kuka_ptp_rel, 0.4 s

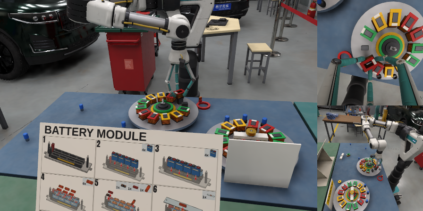R joints 96 36 -108 130 -98 76 28, 302 -68 82, 0 0 -100, -40 -92 0, 35, tips 0 -25 199, 20 11 199, -21 12 199. Torso joints 382. Base. Camera 1269 -119 573, -87 -4 -49, -2 100 -4

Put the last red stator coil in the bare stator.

PTP_REL {A1 -0.30, A2 -0.85, A3 -0.34, A4 0.09, A5 -1.06, A6 0.24, A7 1.18}
GRIP(20.1)
